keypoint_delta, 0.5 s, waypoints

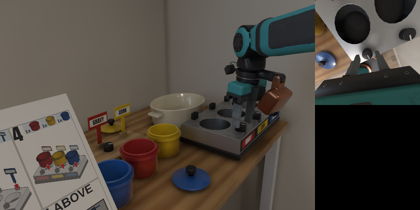R 235 279 667, -4 100 7, 83 0 56, 44. Camera 380, -1 31 95, 100 4 0

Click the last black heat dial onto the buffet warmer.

R352458505497499491494499509
